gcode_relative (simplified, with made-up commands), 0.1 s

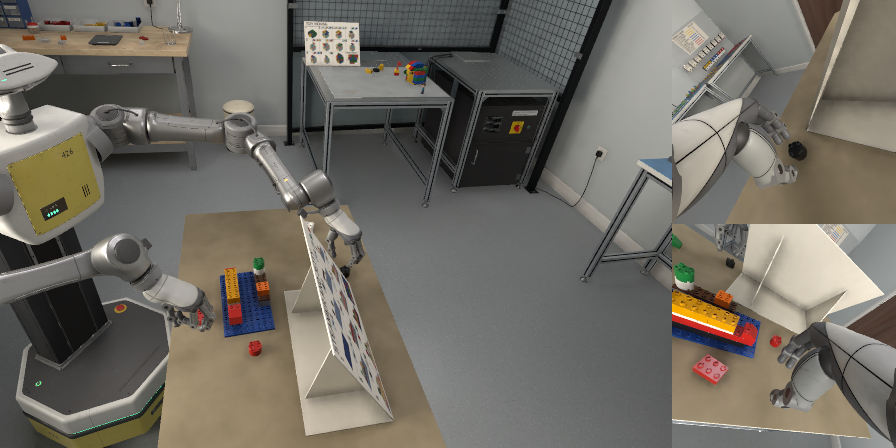R 638 -161 104, 1 0 -100, 95 30 1, 43, tips 14 21 134, 25 80 135, 7 81 135, -11 43 71. L 859 254 56, 0 0 -100, -99 11 0, 43, tips 14 -21 134, 25 -80 135, 7 -81 136, -11 -43 71. Base. Camera 1134 -664 884, -25 76 -59, 93 36 7

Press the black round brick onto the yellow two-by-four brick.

T1 G91 G1 X0.0 Y0.0 Z0.0 A0.0 B0.0 C0.0 S43.0
T2 G91 G1 X0.0 Y0.0 Z0.0 A0.0 B0.0 C0.0 S42.9
